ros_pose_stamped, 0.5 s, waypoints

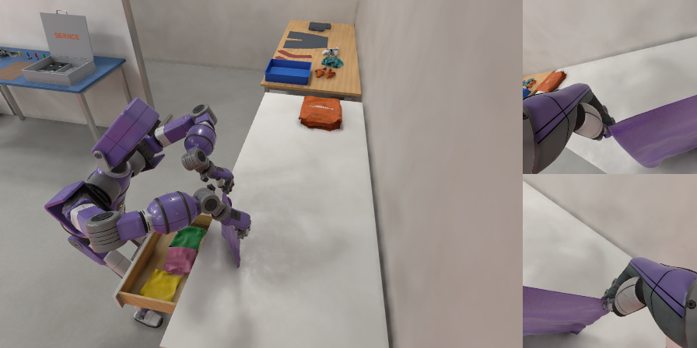R 618 -66 1061, -8 12 -99, 97 25 -4, 0, tips 15 43 124, 22 49 125, 7 49 126, -13 47 122. L 499 106 1061, 4 -6 -100, -69 -73 2, 0, tips 4 -53 120, 20 -42 122, 9 -58 129, -12 -47 122. Base. Camera 869 -733 1956, -19 73 -66, 96 27 2
right_pose: {position: {x: 0.6179, y: -0.0663, z: 1.0615}, orientation: {x: -0.610, y: -0.789, z: -0.023, w: 0.066}}
right_gripper: {position: 0.0000}
right_thumb: {thumb_x: 0.0148, thumb_y: 0.0434, thumb_z: 0.1239}
right_index: {index_x: 0.0220, index_y: 0.0495, index_z: 0.1254}
right_middle: {middle_x: 0.0071, middle_y: 0.0492, middle_z: 0.1257}
right_ring: {ring_x: -0.0126, ring_y: 0.0470, ring_z: 0.1217}
left_pose: {position: {x: 0.4992, y: 0.1061, z: 1.0609}, orientation: {x: 0.929, y: -0.369, z: 0.027, w: 0.020}}
left_gripper: {position: 0.0000}
left_thumb: {thumb_x: 0.0040, thumb_y: -0.0533, thumb_z: 0.1196}
left_index: {index_x: 0.0205, index_y: -0.0419, index_z: 0.1225}
left_middle: {middle_x: 0.0091, middle_y: -0.0584, middle_z: 0.1294}
left_ring: {ring_x: -0.0125, ring_y: -0.0471, ring_z: 0.1219}
base: {forward: 0.0000, left: 0.0000, turn_left: 0.000}

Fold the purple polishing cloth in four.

right_pose: {position: {x: 0.6422, y: -0.0609, z: 1.0396}, orientation: {x: -0.610, y: -0.789, z: -0.029, w: 0.065}}
right_thumb: {thumb_x: 0.0199, thumb_y: 0.0784, thumb_z: 0.1041}
right_index: {index_x: 0.0185, index_y: 0.0265, index_z: 0.1136}
right_middle: {middle_x: 0.0051, middle_y: 0.0371, middle_z: 0.1193}
right_ring: {ring_x: -0.0126, ring_y: 0.0476, ring_z: 0.1217}
left_pose: {position: {x: 0.5237, y: 0.1108, z: 1.0396}, orientation: {x: 0.925, y: -0.378, z: 0.038, w: 0.016}}
left_thumb: {thumb_x: 0.0190, thumb_y: -0.0788, thumb_z: 0.1054}
left_index: {index_x: 0.0182, index_y: -0.0270, index_z: 0.1136}
left_middle: {middle_x: 0.0049, middle_y: -0.0381, middle_z: 0.1185}
left_ring: {ring_x: -0.0125, ring_y: -0.0473, ring_z: 0.1219}
base: {forward: 0.0000, left: -0.0002, turn_left: 0.000}
